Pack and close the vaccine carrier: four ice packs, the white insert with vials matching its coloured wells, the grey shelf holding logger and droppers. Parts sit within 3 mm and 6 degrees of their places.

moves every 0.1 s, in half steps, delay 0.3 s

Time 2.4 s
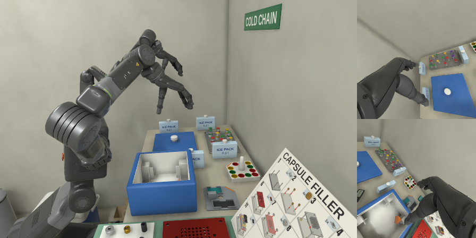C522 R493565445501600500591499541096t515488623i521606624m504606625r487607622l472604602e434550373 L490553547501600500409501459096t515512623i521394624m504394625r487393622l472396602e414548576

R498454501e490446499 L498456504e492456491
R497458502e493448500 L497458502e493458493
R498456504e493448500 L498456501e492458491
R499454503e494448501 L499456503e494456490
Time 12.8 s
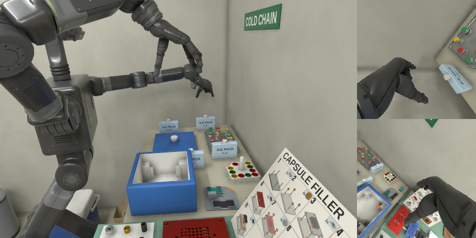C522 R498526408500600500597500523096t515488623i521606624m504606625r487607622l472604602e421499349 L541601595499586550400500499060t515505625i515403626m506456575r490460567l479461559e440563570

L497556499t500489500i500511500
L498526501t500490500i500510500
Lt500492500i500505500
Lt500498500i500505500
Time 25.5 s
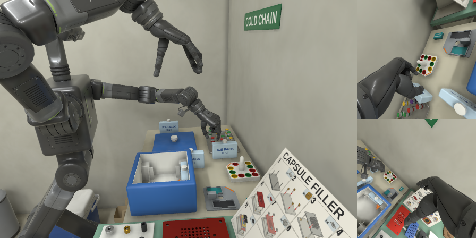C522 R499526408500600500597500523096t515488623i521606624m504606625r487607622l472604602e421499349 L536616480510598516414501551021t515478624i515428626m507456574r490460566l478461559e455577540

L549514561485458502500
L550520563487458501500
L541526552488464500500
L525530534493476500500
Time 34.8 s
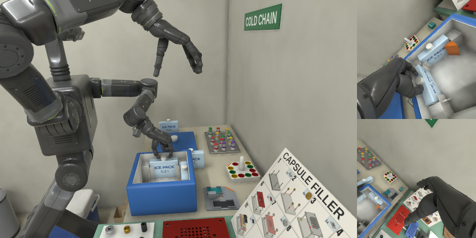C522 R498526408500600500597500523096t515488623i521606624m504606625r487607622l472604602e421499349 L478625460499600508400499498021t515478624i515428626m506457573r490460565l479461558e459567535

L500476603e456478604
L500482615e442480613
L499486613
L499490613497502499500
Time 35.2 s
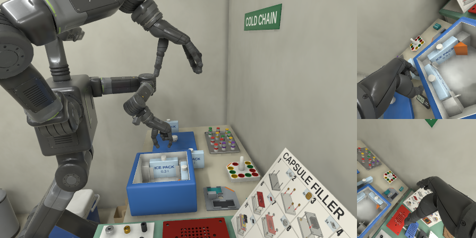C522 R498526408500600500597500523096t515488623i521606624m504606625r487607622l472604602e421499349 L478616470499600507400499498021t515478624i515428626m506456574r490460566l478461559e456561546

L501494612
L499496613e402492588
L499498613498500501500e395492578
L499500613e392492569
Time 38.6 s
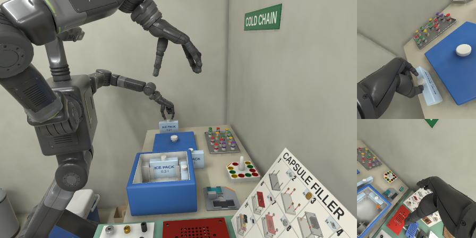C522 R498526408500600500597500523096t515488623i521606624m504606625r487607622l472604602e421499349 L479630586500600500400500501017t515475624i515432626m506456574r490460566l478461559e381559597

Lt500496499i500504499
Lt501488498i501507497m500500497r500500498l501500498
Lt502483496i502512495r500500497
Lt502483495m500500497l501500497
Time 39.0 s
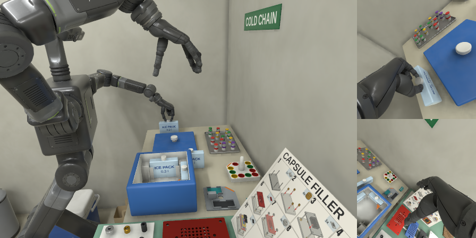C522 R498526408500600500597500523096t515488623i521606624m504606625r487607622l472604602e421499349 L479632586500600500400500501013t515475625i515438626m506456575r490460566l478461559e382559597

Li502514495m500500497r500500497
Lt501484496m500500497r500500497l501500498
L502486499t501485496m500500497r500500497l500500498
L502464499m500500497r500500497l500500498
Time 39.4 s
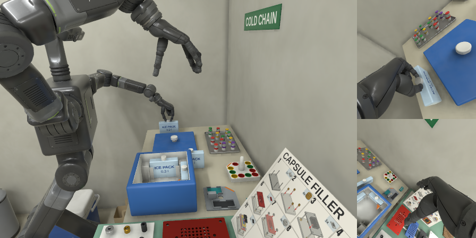C522 R498526408500600500597500523096t515488623i521606624m504606625r487607622l472604602e421499349 L479632586500600500400500501010t515472624i515439625m506456571r490460563l479461557e381559597

L498442482500504500500
L494428452500514500500m500500497r500499497l500499498
L489432425500522500500
L487440407500528500500m500500497l500499498
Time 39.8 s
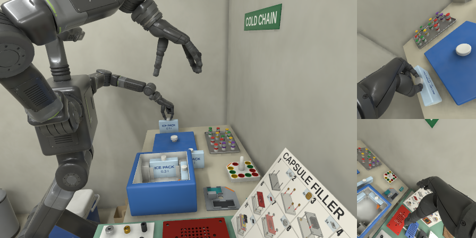C522 R498526408500600500597500523096t515488623i521606624m504606625r487607622l472604602e421499349 L479628585500600500400500501010t515472624i515439625m506456568r490460560l479461554e381559597

L486450396500530500500
L487454391500532500500m500499497r499499499l500499499
L486460389500534500500e526488500
L484464390498534501500e532486499
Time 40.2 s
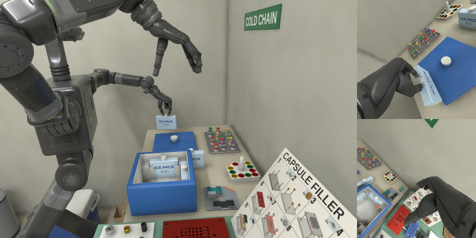C522 R498526408500600500597500523096t515488623i521606624m504606625r487607622l472604602e421499349 L476615569500600500402500517010t515472624i515439625m506455565r490459557l479459552e379557597

L485466392498532501500r500498499e543486497
L484468390498532501500
L485468387500534500500
L485470387500534500500
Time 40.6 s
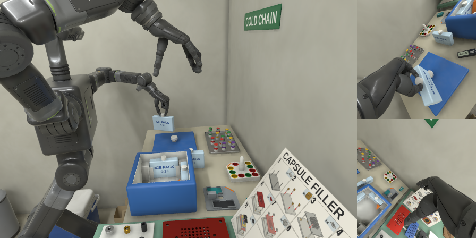C522 R498526408500600500597500523096t515488623i521606624m504606625r487607622l472604602e421499349 L473608547500600500409500540011t515472624i515439625m507454562r490458557l478459551e383555597

L485470387498534501500
L483472388498534501500
L484474390500534500500e585478474
L483474388500534500500e590476463
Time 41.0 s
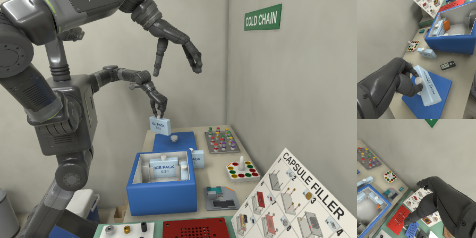C522 R498526408500600500597500523096t515488623i521606624m504606625r487607622l472604602e421499349 L470602523500600500421500561011t515472624i515439625m507454562r490457556l478459551e395553595

L483476388498532501500e590476456
L483478388498532501500e592482448
L485480387497534499500e592480436
L483480388497534499500
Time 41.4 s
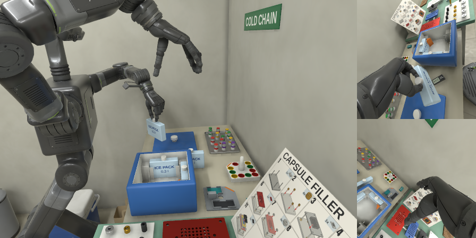C522 R498526408500600500597500523096t515488623i521606624m504606625r487607622l472604602e421499349 L466597500500600501439499579011t515472624i515439625m507454562r490457556l478459551e413549589

L483480388500534500500
L481482389500534500500
L482486387499534498500
L483490388497534499500e568494400
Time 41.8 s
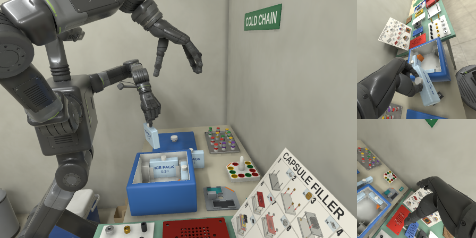C522 R498526408500600500597500523096t515488623i521606624m504606625r487607622l472604602e421499349 L463593476500600500460500591011t515472624i515439625m507454562r490457556l478459551e433545576

L484494393498532501500
L483500403498530501500
L485510425499524498500
L492520456499514498500
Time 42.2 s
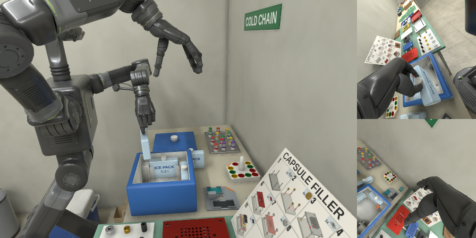C522 R498526408500600500597500523096t515488623i521606624m504606625r487607622l472604602e421499349 L460591451499600500484500599011t515472624i515439625m507454562r490457556l478459551e449543556

L496520482499506498500
L498510497498502501500
hold
hold
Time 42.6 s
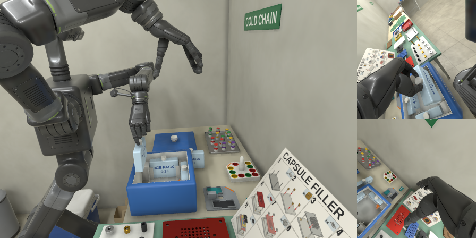C522 R498526407500600500597500523096t515488623i521606624m504606625r487607622l472604602e421499349 L457595437500600501498499600011t515472624i515439625m507454562r490457556l478459551e457545540

hold
hold
hold
L498496504
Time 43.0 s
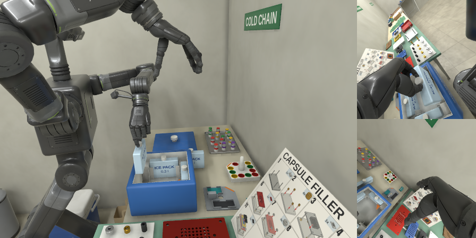C522 R498526408500600500597500523096t515488623i521606624m504606625r487607622l472604602e421499349 L457596437499600500499500600011t515472624i515439625m507454562r490457556l478459551e458547539

L497496507
hold
hold
L498496501
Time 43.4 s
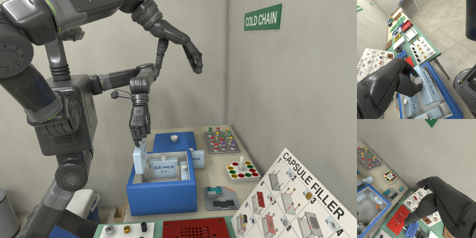C522 R498526408500600500597500523096t515488623i521606624m504606625r487607622l472604602e421499349 L457596437499600500499500600011t515472624i515439625m507454562r490457556l478459551e458547540

hold
L498498501
L498502501499498498500
L498508501
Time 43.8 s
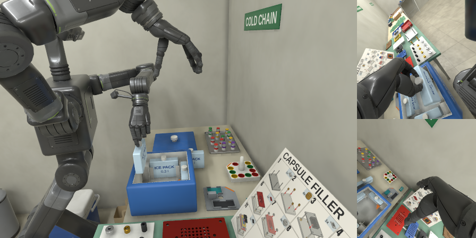C522 R498526408500600500597500523096t515488623i521606624m504606625r487607622l472604602e421499349 L457596437499600500499500600011t515472624i515439625m507454562r490457556l478459551e457547540

L498512501501500497500
L497514502
L497518502499500503500
L495526503498500508500e501516502
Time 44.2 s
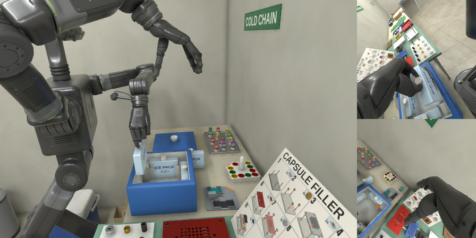C522 R498526408500600500597500523096t515488623i521606624m504606625r487607622l472604602e421499349 L457598437500600499498501600011t515472624i515439625m507454562r490457556l478459551e457547540

L495530503499500510500
L497528502499500510500
L496526500500500507500
L497526502
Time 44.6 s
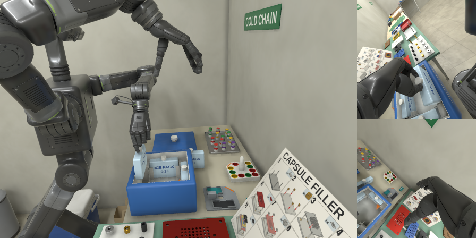C522 R498526408500600500597500523096t515488623i521606624m504606625r487607622l472604602e421499349 L456603437497600499498501600011t515472624i515439625m507454562r490457556l478459551e458550540

L498524501
L498522501t503484496
L498522501
L499520503
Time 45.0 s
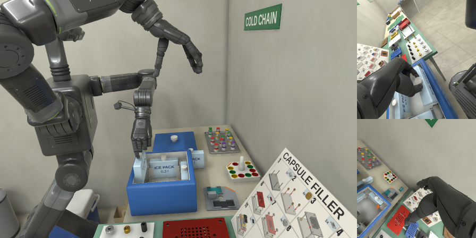C522 R498526408500600500597500523096t515488623i521606624m504606625r487607622l472604602e421499349 L456609437493600499498500600011t515472624i515439625m507454562r490457556l478459551e458555540

L498512504
hold
L498496501
hold
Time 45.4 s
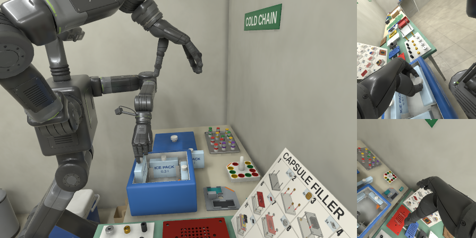C522 R498526408500600500597500523096t515488623i521606624m504606625r487607622l472604602e421499349 L456614437493600499498500600011t515472624i515439625m507454562r490457556l478459551e458558539

hold
L500506500
L500518500
L501528502
L499530503
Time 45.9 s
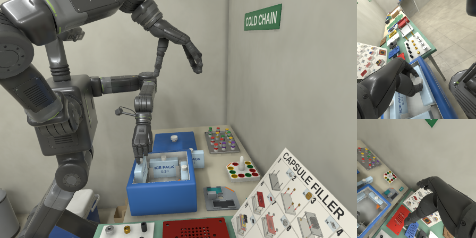C522 R498526408500600500597500523096t515488623i521606624m504606625r487607622l472604602e421499349 L456615437493600499498501600011t515472624i515439625m507454562r490457556l478459551e458559539

L498530501
L498528501
L498522501e501506497
L499514503
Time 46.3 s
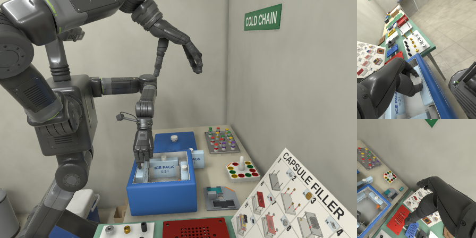C522 R498526408500600500597500523096t515488623i521606624m504606625r487607622l472604602e421499349 L456621437493600499498500600011t515472624i515439625m507454562r490457556l478459551e458562539

hold
hold
L498496501
hold
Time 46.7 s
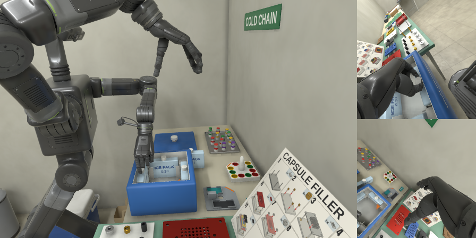C522 R498526408500600500597500523096t515488623i521606624m504606625r487607622l472604602e421499349 L456626437493600499498500600011t515472624i515439625m507454562r490457556l478459551e458565538

hold
L498498501t500492498i501507498
L498500501t501500500i500501500
Lt500501500i500499500
L499498503t500502500i500499500
Lt500502500i500498500
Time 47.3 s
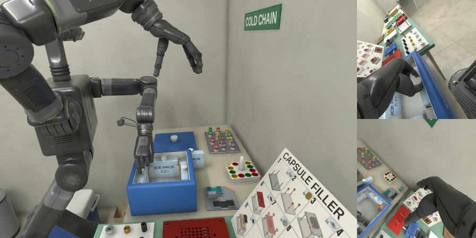C522 R498526408500600500597500523096t515488623i521606624m504606625r487607622l472604602e421499349 L456626437493600499498501600011t515472624i515438626m507454562r490457556l478459551e458565538

L499494503t500499500i500501500
L499474503500498500500t500504500i500495500m500500501r500501501l500500501
L504452507500496500500t500505500i500492500m500501505r500502503
L521448520500484504500t500504500m500503505r500503504l501502505
L538456535499470510500m500500506r500501506l500501503
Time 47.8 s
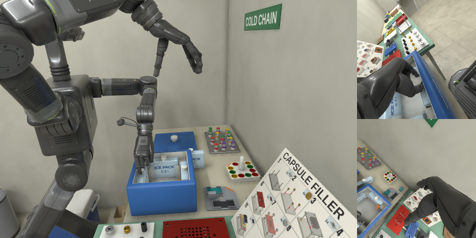C522 R498526408500600500597500523096t515488623i521606624m504606625r487607622l472604602e421499349 L456626437493600499498501600014t515474625i515436626m507454562r490457556l478459551e458565538

L549470545498458513500m500500506r500501504l501502504
L554482549497454514500m500500506l501502503
L556490550496456512500m500500502r500500502l501501503e479494546
L556494550496456512500m500500502r500500502e480494540
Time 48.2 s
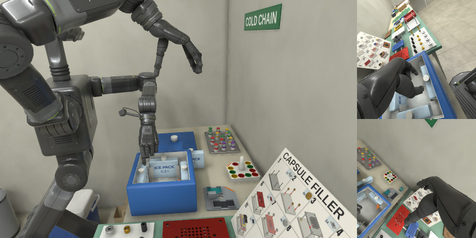C522 R498526408500600500597500523096t515488623i521606624m504606625r487607622l472604602e421499349 L461616442488599497483501598022t515478625i515428626m507456569r490459562l478460555e457560543

L555498551495454510500r500500502e479498539
L553502552493454511500r500500502l500500501e477504540
L554500554492454510500
L555504551492454510500
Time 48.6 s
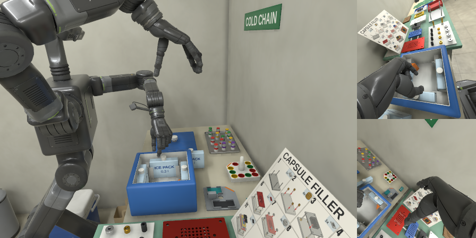C522 R498526408500600500597500523096t515488623i521606624m504606625r487607622l472604602e421499349 L473614452481598489451500587022t515479625i515428626m507456573r490460564l479461558e452558553

L554504549491456508500
L553506552489456509500
L551508553488454507500
L550510551489454505500
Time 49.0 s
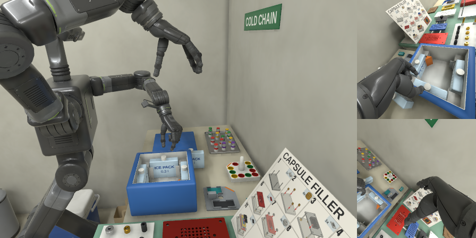C522 R498526408500600500597500523096t515488623i521606624m504606625r487607622l472604602e421499349 L485615462480595477425500566022t515479625i515428626m507456574r490460566l479461559e447560561

L550514551489454505500e479518522
L552516550487454506500e481518519
L552520550488456503500
L548526548488458500500
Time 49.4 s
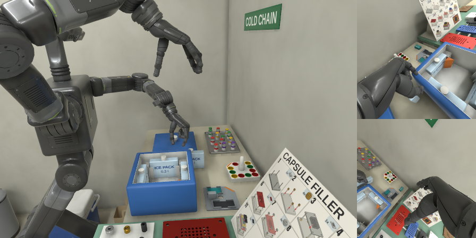C522 R498526408500600500597500523096t515488623i521606624m504606625r487607622l472604602e421500349 L496617472485592463408500538022t515479625i515428626m507456574r490460566l479461559e443564567

L535532537491468501500
L518534522494480501500
L508522509
hold
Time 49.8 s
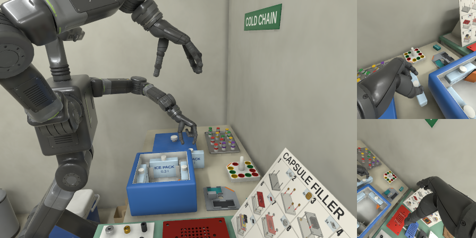C522 R498526408500600500597500523096t515488623i521606624m504606625r487607622l472604602e421499349 L507622481496588452400500508022t515479625i515428626m507456574r490460566l479461559e439569570

hold
L498498501
hold
L498504501499498498500
L498516501
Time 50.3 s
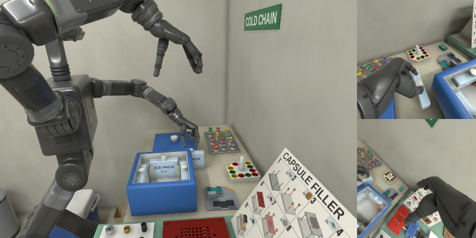C522 R498526408500600500597500523096t515488623i521606624m504606625r487607622l472604602e421499349 L509626483498587450400499502022t515479625i515428626m507456574r490460566l479461559e438573570

L498526501t500494500i500507500
L498530501
L499524503t500494500i500507500
Lt500495500i500507500
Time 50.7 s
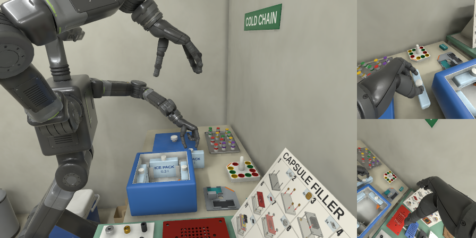C522 R498526408500600500597500523096t515488623i521606624m504606625r487607622l472604602e421499349 L509628483499587450400500501022t515478625i515428626m507456574r490460566l479461559e437575570

L498500501t500500499i501507500
Lt500500499i501507499
Lt500494499i501507498
Lt501486497i501510496m500500497r500500497l500499498
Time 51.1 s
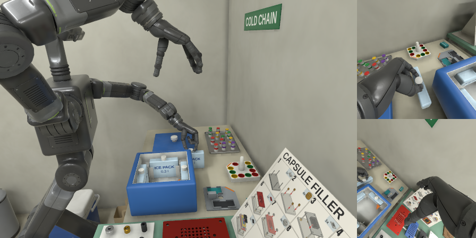C522 R498526408500600500597500523096t515488623i521606624m504606625r487607622l472604602e421499349 L509632483499586450400500502012t515473625i515437626m507456574r490460566l479461559e437578569

Lt502481495i502514495l501500497
L498498501m500500497r500500497l501499497
Lt501484496m500500497r500500497l501499497
L498494501m500500497r500500497
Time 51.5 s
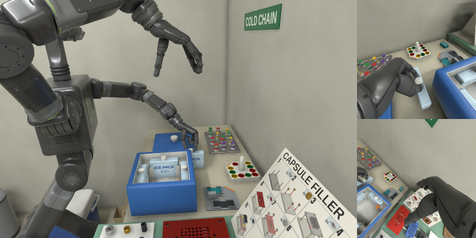C522 R498526408500600500597500523096t515488623i521606624m504606625r487607622l472604602e421499349 L509632483499587450400500501011t515473624i515439626m507456572r490460564l478461558e437578569

L498476501m500500497r500500497l500500498e504482502
L500452500t502485496m500500497r500500497l500500498e504468507
L501422502e505454509
L499402503m500500497r500499498l500499498e503446512
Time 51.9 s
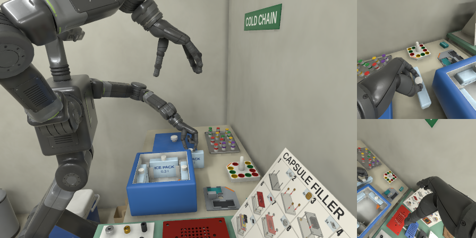C522 R498526408500600500597500523096t515488623i521606624m504606625r487607622l472604602e421499349 L509632483499587450400500501010t514472624i516438626m507456569r490460561l479460555e437578570

L497390499e504444510
L493392493m500500497r500499498e507444503
L482402471e514448492
L473414448500500500500t503485496m500499499r499499499l500499499e522458479
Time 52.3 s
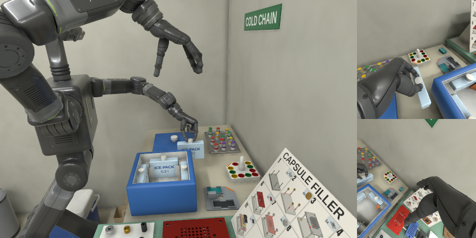C522 R499526408500600500597500523096t515488623i521606624m504606625r487607622l472604602e421499349 L509616483500586450400500501010t515472624i516438626m507456565r490459558l479460552e438569571

L466430429e531466467
L461446421e537472456
L457458414500498500500e540476450
L456466412499498498500e542480439
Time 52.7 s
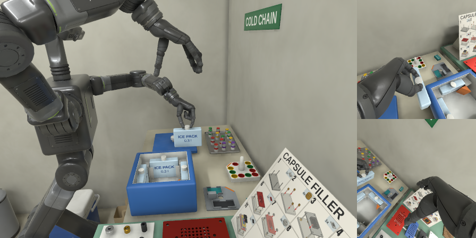C522 R498526408500600500597500523096t515488623i521606624m504606625r487607622l472604602e421499349 L506597475500587450400500501010t515472624i516438626m507455563r490458556l478459551e441559570

L455474411e540480435
L454480409
L454484409499498498500
L452494407
